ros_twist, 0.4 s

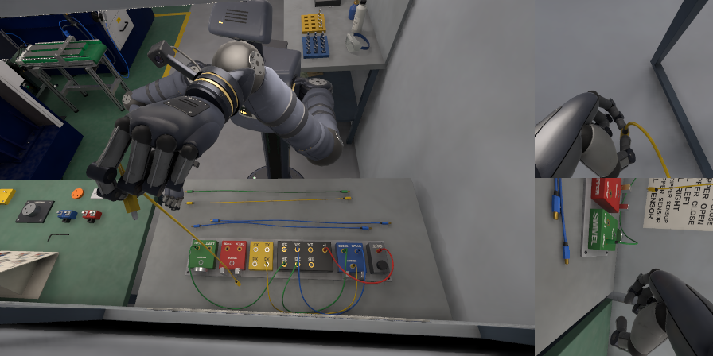R 510 -272 155, 60 -48 -64, 63 78 1, 10, tips 18 29 107, 17 66 108, 6 43 74, -10 40 66, -21 39 60. L 687 128 836, 84 -21 -50, -53 -13 -84, 2, tips 18 -34 106, 20 -57 108, 6 -45 62, -11 -44 55, -22 -42 50. Base. Camera 730 314 1053, -44 -22 -87, -31 95 -8

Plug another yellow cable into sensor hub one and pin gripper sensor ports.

right_twist: {linear: {x: 0.000, y: -0.002, z: 0.000}, angular: {x: -0.01, y: 0.00, z: 0.01}}
right_gripper: {position: 0.011}
right_thumb: {thumb_x: 0.000, thumb_y: 0.000, thumb_z: 0.000}
right_index: {index_x: 0.000, index_y: 0.000, index_z: 0.000}
right_middle: {middle_x: 0.000, middle_y: 0.000, middle_z: 0.000}
right_ring: {ring_x: 0.000, ring_y: 0.000, ring_z: 0.000}
right_little: {little_x: 0.000, little_y: 0.000, little_z: 0.000}
left_twist: {linear: {x: 0.000, y: 0.000, z: 0.000}, angular: {x: 0.00, y: 0.00, z: 0.00}}
left_gripper: {position: 0.000}
left_thumb: {thumb_x: 0.000, thumb_y: 0.000, thumb_z: 0.000}
left_index: {index_x: 0.000, index_y: 0.000, index_z: 0.000}
left_middle: {middle_x: 0.000, middle_y: 0.000, middle_z: 0.000}
left_ring: {ring_x: 0.000, ring_y: 0.000, ring_z: 0.000}
left_little: {little_x: 0.000, little_y: 0.000, little_z: 0.000}
cmd_vel: {linear: {x: 0.000, y: 0.000}, angular: {z: 0.000}}
